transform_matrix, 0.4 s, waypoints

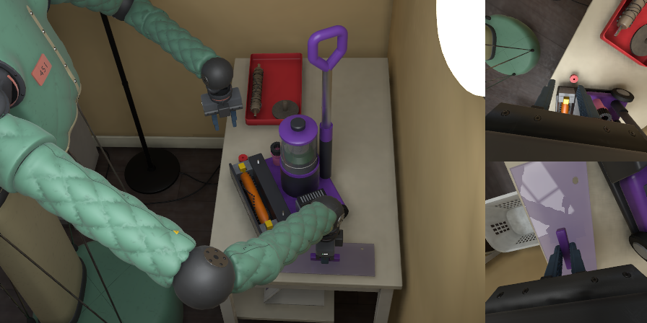R 774 -183 40, 0 0 -100, 9 100 0, 15. L 506 213 152, 0 0 -100, 98 21 0, 42. Base. Camera 692 -1118 1652, -7 62 -78, 100 1 -8
right matrix: -0.996 0.093 -0.003 0.774 0.093 0.996 0.000 -0.183 0.003 -0.001 -1.000 0.040; gripper: 0.015
left matrix: -0.206 0.979 0.001 0.506 0.979 0.206 -0.003 0.213 -0.003 0.000 -1.000 0.152; gripper: 0.042
base: 0.000 0.000 0.000

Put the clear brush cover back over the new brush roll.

right matrix: -0.929 0.371 0.000 0.743 0.371 0.929 -0.001 -0.165 -0.001 -0.001 -1.000 0.115; gripper: 0.000
left matrix: -0.206 0.979 0.001 0.506 0.979 0.206 -0.003 0.213 -0.003 0.001 -1.000 0.153
